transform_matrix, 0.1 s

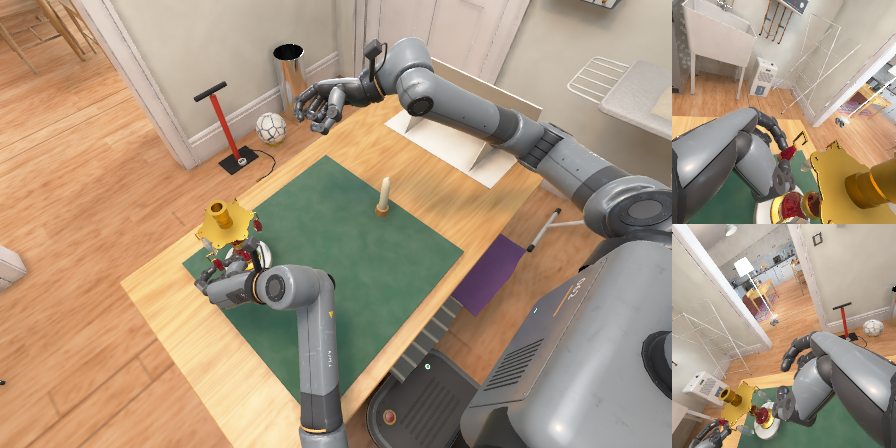R 641 -65 336, 4 87 -50, 98 -13 -16, 10, tips 17 27 108, 26 65 109, 6 43 75, -13 40 66. L 627 225 157, 84 -23 -49, -14 -97 22, 5, tips 17 -30 108, 25 -59 109, 6 -44 68, -13 -41 60. Camera 240 243 762, 39 -37 -84, -72 -70 -3
right matrix: 0.204 0.978 0.039 0.641 0.480 -0.135 0.867 -0.065 0.853 -0.158 -0.497 0.336; gripper: 0.010; thumb: 0.017 0.027 0.108; index: 0.026 0.065 0.109; middle: 0.006 0.043 0.075; ring: -0.013 0.040 0.066
left matrix: 0.527 -0.141 0.838 0.627 0.113 -0.966 -0.234 0.225 0.842 0.218 -0.493 0.157; gripper: 0.005; thumb: 0.017 -0.030 0.108; index: 0.025 -0.059 0.109; middle: 0.006 -0.044 0.068; ring: -0.013 -0.041 0.060

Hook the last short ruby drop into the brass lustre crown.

right thumb: 0.017 0.028 0.108
left matrix: 0.528 -0.141 0.837 0.630 0.120 -0.964 -0.238 0.220 0.840 0.227 -0.492 0.158; gripper: 0.000; thumb: 0.018 -0.034 0.106; index: 0.025 -0.057 0.108
